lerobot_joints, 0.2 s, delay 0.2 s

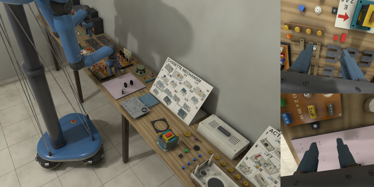R joints -16 -2 94 0 -92 105, 413 -119 66, 0 1 -100, 100 1 0, 41. L joints 23 8 103 0 -111 -23, 446 369 181, 0 0 -100, 0 100 0, 60. Torso joints 845. Base. Camera -253 -1360 1068, 46 60 -65, 82 -58 4
{"right_j1.pos": -16.0, "right_j2.pos": -1.6, "right_j3.pos": 93.9, "right_j4.pos": 0.5, "right_j5.pos": -92.1, "right_j6.pos": 105.2, "right_grip.pos": 44, "left_j1.pos": 22.8, "left_j2.pos": 8.1, "left_j3.pos": 103.1, "left_j4.pos": 0.0, "left_j5.pos": -111.5, "left_j6.pos": -23.0, "left_grip.pos": 63, "t1.pos": 845.0, "forward.pos": 0.0, "left.pos": 0.0, "turn_left.pos": 0.0}

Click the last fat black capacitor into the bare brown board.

{"right_j1.pos": 3.3, "right_j2.pos": -5.7, "right_j3.pos": 98.2, "right_j4.pos": 0.1, "right_j5.pos": -92.3, "right_j6.pos": 85.9, "right_grip.pos": 44, "left_j1.pos": 22.7, "left_j2.pos": 8.1, "left_j3.pos": 103.1, "left_j4.pos": -0.1, "left_j5.pos": -111.4, "left_j6.pos": -22.9, "left_grip.pos": 63, "t1.pos": 845.0, "forward.pos": -0.1, "left.pos": 0.1, "turn_left.pos": 0.0}
